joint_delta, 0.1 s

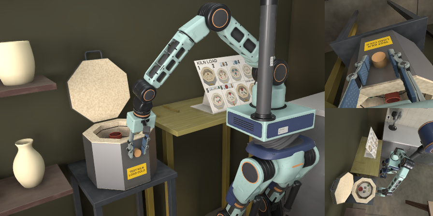R joints -93 47 -12 93 -17 38 91, 174 549 892, 33 4 -94, -12 99 0, 46. Torso joints 397. Base. Camera -824 891 1370, 87 -40 -28, -43 -90 -5

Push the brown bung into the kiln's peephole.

R481484499507501514513540 B500500500
